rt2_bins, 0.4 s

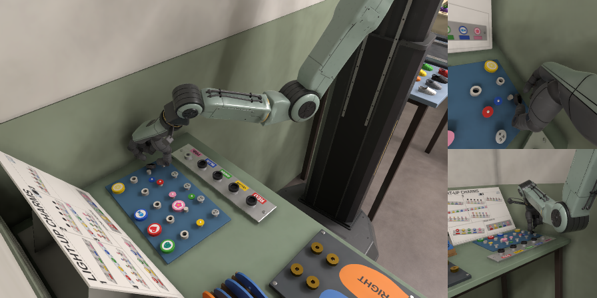R 609 -349 851, -1 1 -100, 34 -94 -1, 19, tips 22 30 129, 23 83 131, 8 53 89, -13 48 80. Camera 1038 282 1535, -58 -48 -65, -65 76 1

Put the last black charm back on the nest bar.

0 128 127 125 128 128 128 213 128 128 128 128 128 128 128 128 128 128 128 128
